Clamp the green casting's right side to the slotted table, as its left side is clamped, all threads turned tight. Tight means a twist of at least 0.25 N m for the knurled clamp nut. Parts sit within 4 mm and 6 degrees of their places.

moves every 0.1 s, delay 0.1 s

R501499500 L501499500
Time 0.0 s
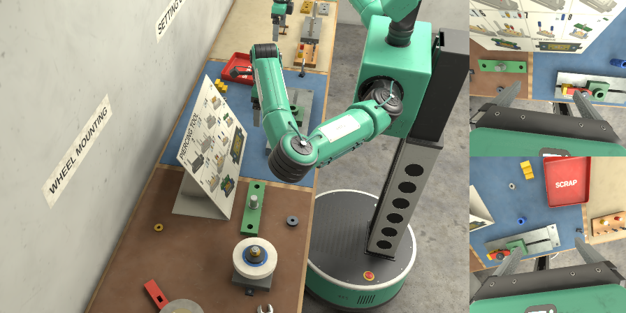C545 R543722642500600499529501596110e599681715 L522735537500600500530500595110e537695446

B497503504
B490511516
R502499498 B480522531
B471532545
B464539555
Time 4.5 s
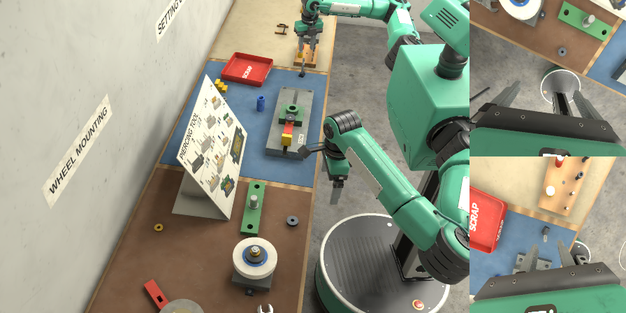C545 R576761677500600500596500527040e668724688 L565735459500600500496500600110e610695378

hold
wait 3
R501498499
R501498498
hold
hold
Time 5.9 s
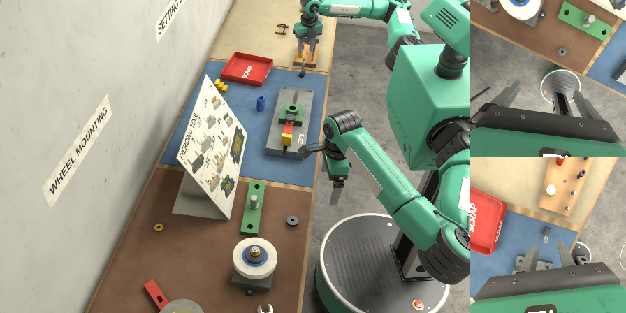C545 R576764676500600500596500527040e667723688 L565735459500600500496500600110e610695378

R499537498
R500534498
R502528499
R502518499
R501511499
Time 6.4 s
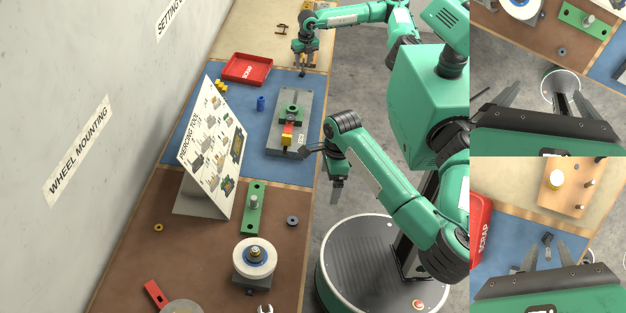C545 R575783675501600500596499527040e667723688 L565735459500600500496500600110e610695378

hold
hold
hold
R501499499500500501460
hold
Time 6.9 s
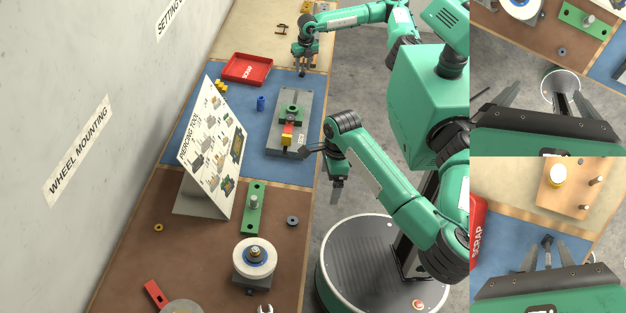C545 R575786675500600500596500527040e667722688 L565735459500600500496500600110e610695378

hold
hold
hold
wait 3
R501491500
R501482499
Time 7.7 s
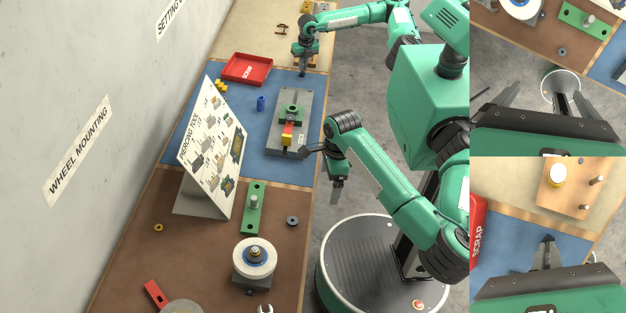C545 R575786675500600500596500527009e667722688 L565735459500600500496500600110e610695378

R499468494500499500500e497503500
R497456488500497500500e491503501
R495453478500495500500
R493459468500493499500
R489471457500490499500
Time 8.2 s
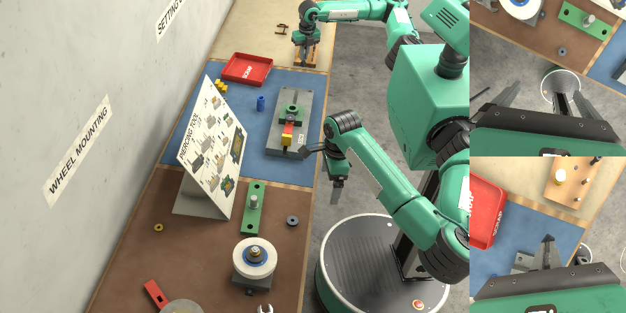C545 R573767669499600500595501532009e665723689 L565735459500600500496500600110e610695378

R487486450500488500500
R488502451500488500500
R490512457499489500500
R493521468499492501500
R496525479499495501500
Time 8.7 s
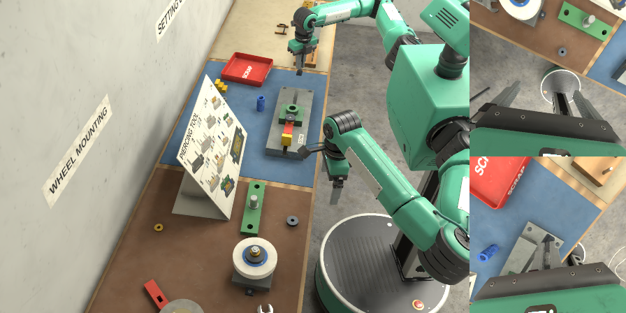C545 R567765645500600500586500550009e649717690 L565735459500600500496500600110e610695378

R499520489
R500512496500499500500
R501505499
hold
hold
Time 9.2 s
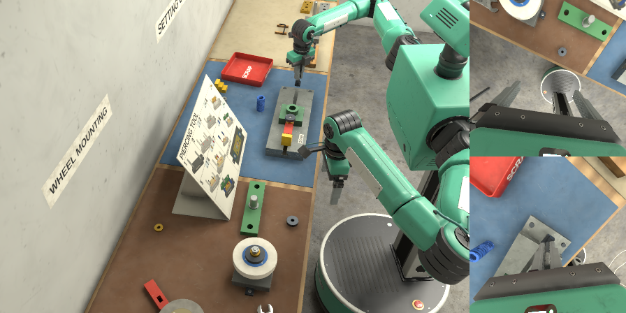C545 R566773641500600500585500553009e645716690 L565735459500600500496500600110e610695378

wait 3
R501502499
R502505498
R503509498500500501500
R503512497
R502512496
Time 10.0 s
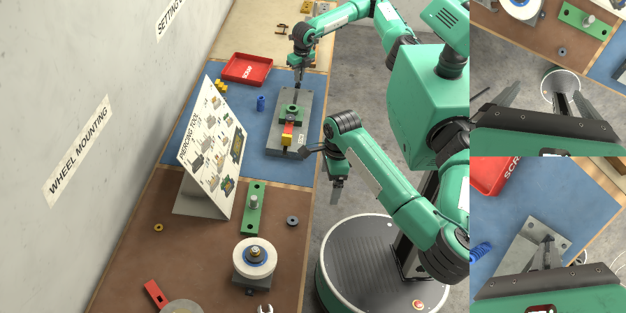C545 R566777640499600500585501553009e645716690 L565735459500600500496500600110e610695378

R500508494
R499504490
R498501485
R497499480
R494499472
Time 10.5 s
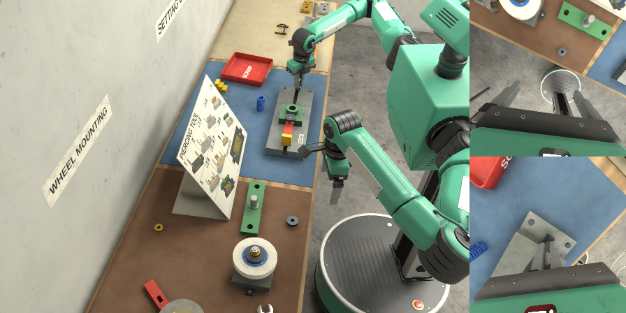C545 R566780636500600502585499553010e642715690 L566735459500600500496500600110e610695378

R491498467
R486498460
R483498456e472492494 Le499500501
R486499459495497505500
R493499470
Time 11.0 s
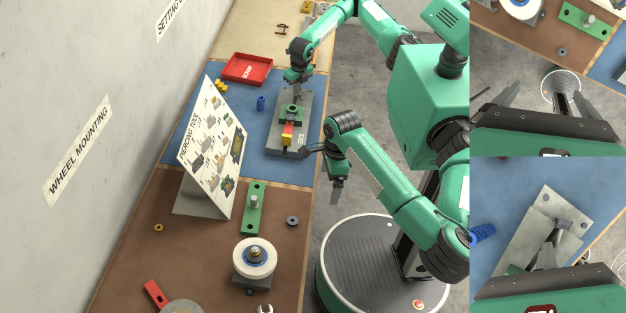C545 R563780622502600503585497552000e625712687 L565735459500600500496500600110e610695378

R500499485
hold
hold
hold
hold
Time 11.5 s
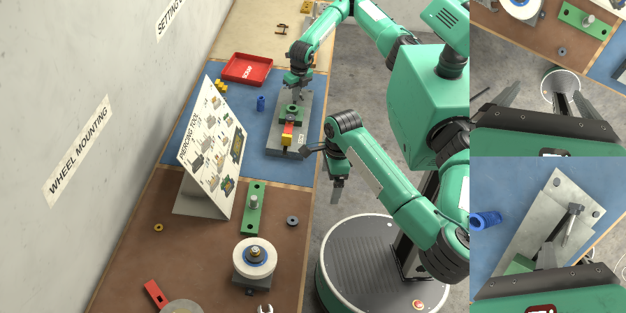C545 R561780614499600500585501553000e619711686 L566735459500600500496500600110e610695378

hold
hold
hold
R501495500
R502492501501501500534
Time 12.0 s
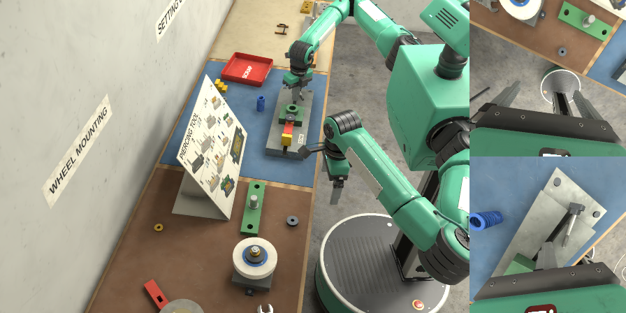C545 R561780614499600500584501553000e619711686 L565735459500600500496500600110e610695378

R502491503504503501500
R503493505506505502500
R504495507509506502500
R506496510512508502500
R506496511513510503500
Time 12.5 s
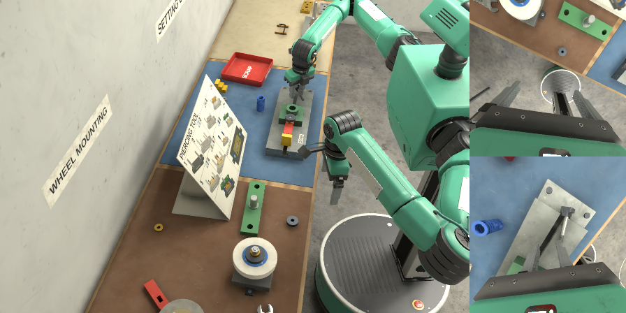C545 R562777617497599511589498546034e619710686 L565735459500600500496500600110e610695378

R506497512514510504500
R507497512514510505500
R507498512514510506500
R507499512514510506500
R507499512514510506500
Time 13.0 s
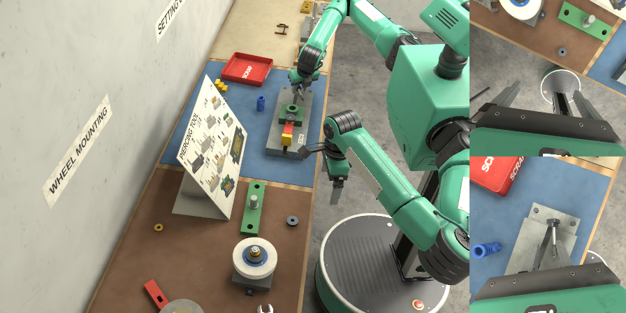C545 R565776623493593536596496528034e614709684 L565735459500600500496500600110e610695378

R506499510512508505500
R505500508509506505500e489497494
R504501506506504503500
R503501503504503502500
R502501501
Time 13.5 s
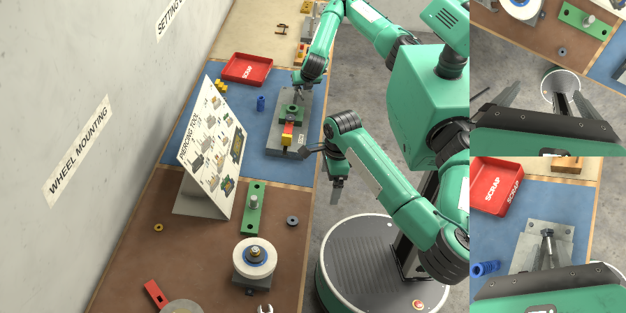C545 R567776628491585553599500516034e609708682 L565735459500600500496500600110e610695378

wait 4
R501500501
hold
hold
hold
R502501500500500500484
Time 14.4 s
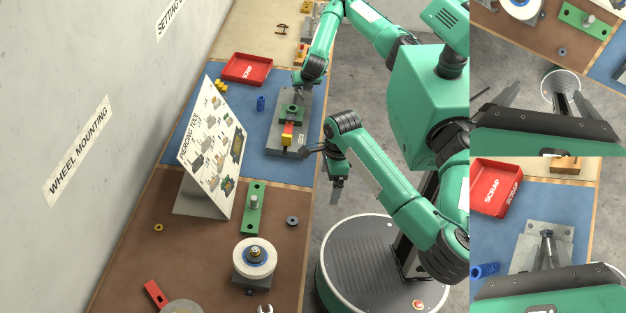C545 R567777628491584554599501515034e609709682 L565735459500600500496500600110e610695378

R502504500
R501507500
R501509500501499500500
R501508500
R501507499
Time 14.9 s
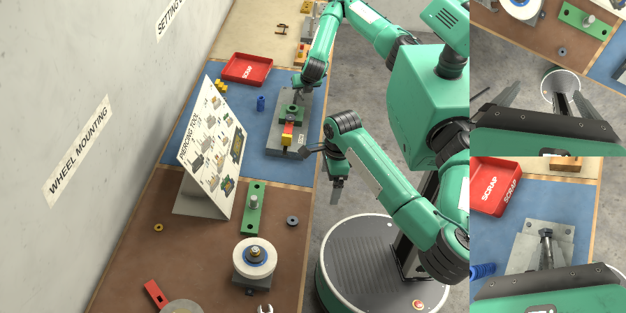C545 R568780628491584554599500515018e608710681 L565735459500600500496500600110e610695378

R501504499
R501502500
hold
R501500500
R501500500500500501482
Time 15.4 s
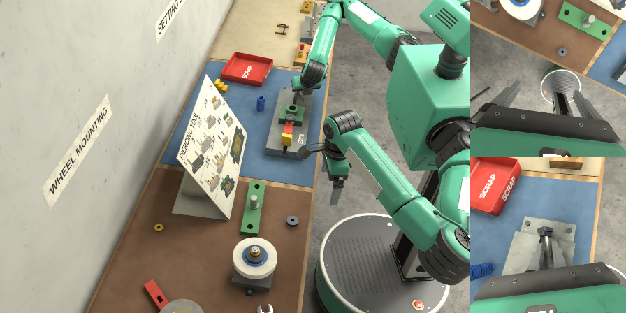C545 R568782628491584554599500516018e607710681 L565735459500600500496500600110e610695378

hold
hold
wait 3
R501498500
hold
R501496500
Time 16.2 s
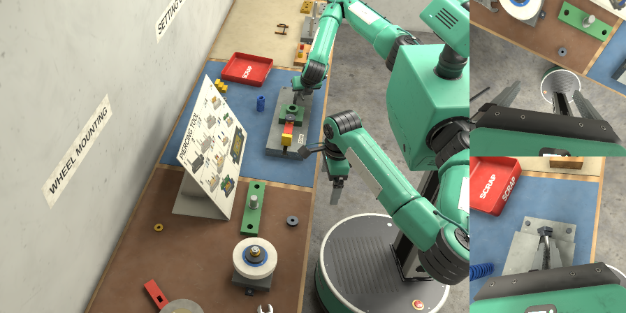C545 R568782628490583554599501516009e607710681 L565735459500600500496500600110e610695378

R501495500
R501493500499501500500
R500492500497502500500
R499491500495503500500
R500491500493505499500
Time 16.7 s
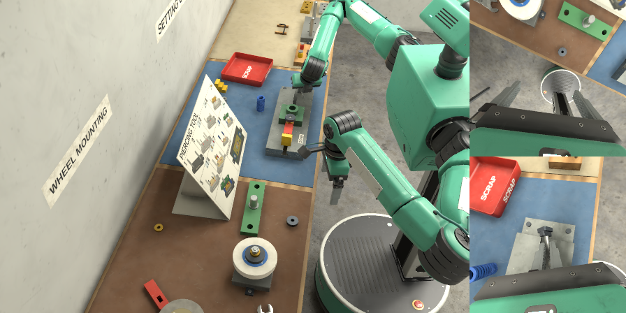C545 R567780628492585552599501514009e609710682 L565735459500600500496500600110e610695378

R499492501490506499500
R498493501488507499500
R498494502486509500500
R498494502484510500500
R498494503482510501500
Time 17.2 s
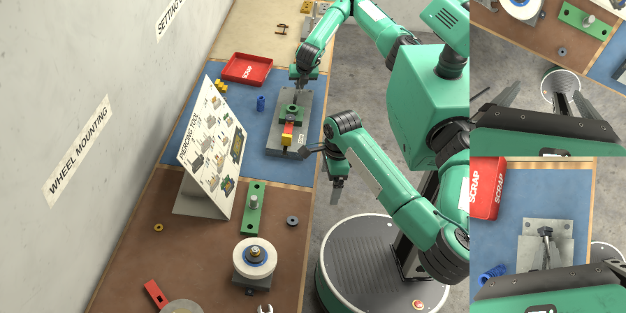C545 R566776629499595533600501500009e619710686 L565735459500600500496500600110e610695378

R498495503481511502500
R498495504481512503500
R498495505482511503500
R499496505482511504500
R499497505482511505500
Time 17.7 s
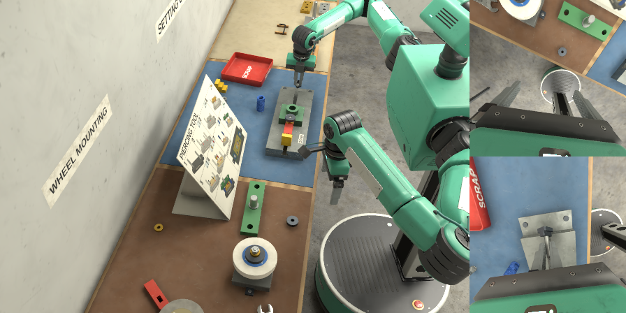C545 R564774631499600502598501481009e637714690 L565735459500600500496500600110e610695378

R500497506482512506500
R501498506482512506500e536511499
R501498506482511507500e537513498
R501499506483511508500e536514496
R502500506483512509500
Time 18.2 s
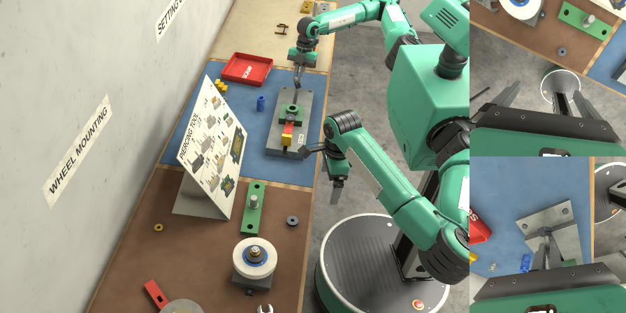C545 R564773635483593467591501458009e657720690 L565735459500600500496500600110e610695378

R503500506483511509500
R504501506484511510500
R504502506485511511500
R504502505486511511500
R504502505487510510500e530521486
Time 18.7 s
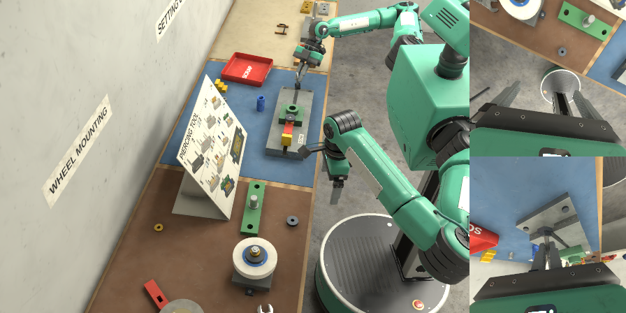C545 R565774638461577449581501441009e677727685 L565735459500600500496500600110e610695378

R504502504489508509500e525519487
R503502503491507508500e520517488
R503502502493506506500
R503501501495505505500
R503500501497503504500
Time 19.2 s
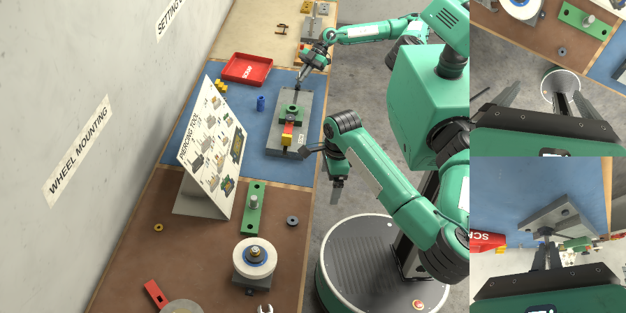C545 R566776641442558443570500429009e691736679 L565735459500600500496500600110e610695378

R502500500498501502500
R501499500
hold
hold
hold
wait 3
